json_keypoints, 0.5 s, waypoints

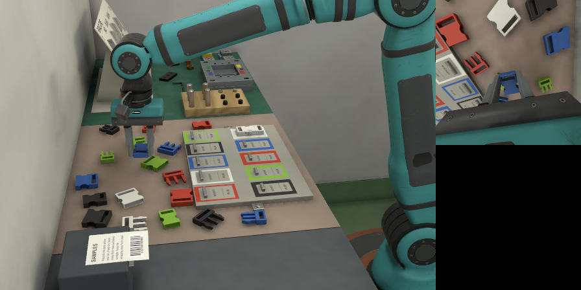R 703 -174 65, 1 0 -100, 98 -20 1, 33. Camera 756 857 614, -20 -86 -47, -97 23 -1
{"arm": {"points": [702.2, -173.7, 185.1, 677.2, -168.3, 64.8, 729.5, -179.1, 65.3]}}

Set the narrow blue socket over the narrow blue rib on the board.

{"arm": {"points": [545.6, -207.5, 186.0, 534.4, -189.7, 65.9, 557.8, -226.2, 66.1]}}
